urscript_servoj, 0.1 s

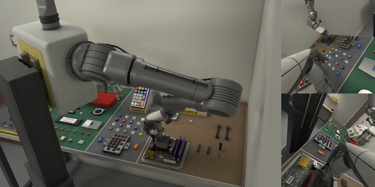R joints 49 65 -93 131 78 -36 -47, 343 -175 67, -1 0 -100, -39 92 0, 1, tips 18 38 121, 19 61 123, 7 49 68, -11 47 60. L joints 27 72 -65 140 58 -42 -11, 378 193 133, 0 -1 -100, -14 99 -1, 104, tips 9 10 133, 25 -112 135, 7 -113 135, -11 -113 131. Torso joints 906. Base. Camera -307 -903 880, 54 67 -51, 75 -66 -7
servoj([0.8540, 1.1392, -1.6161, 2.2800, 1.3576, -0.6353, -0.8122]) # right
rq_move(253) # right
set_thumb([0.018, 0.038, 0.121]) # right
set_index([0.019, 0.061, 0.123]) # right
set_middle([0.007, 0.049, 0.068]) # right
set_ring([-0.011, 0.047, 0.060]) # right
servoj([0.4710, 1.2565, -1.1288, 2.4348, 1.0080, -0.7272, -0.1981]) # left
rq_move(0) # left
set_thumb([0.009, 0.010, 0.133]) # left
set_index([0.025, -0.112, 0.135]) # left
set_middle([0.007, -0.113, 0.135]) # left
set_ring([-0.011, -0.113, 0.131]) # left
set_torso([0.906])
set_base([0.000, 0.000, 0.0000])

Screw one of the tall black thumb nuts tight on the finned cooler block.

servoj([0.5070, 1.1955, -1.4093, 2.3440, 0.7770, -0.5668, -0.1439]) # right
rq_move(255) # right
set_thumb([0.019, 0.049, 0.117]) # right
set_index([0.021, 0.048, 0.116]) # right
set_middle([0.007, 0.048, 0.068]) # right
servoj([0.4719, 1.2562, -1.1289, 2.4351, 1.0076, -0.7287, -0.1971]) # left
set_base([0.000, 0.000, -0.0004])
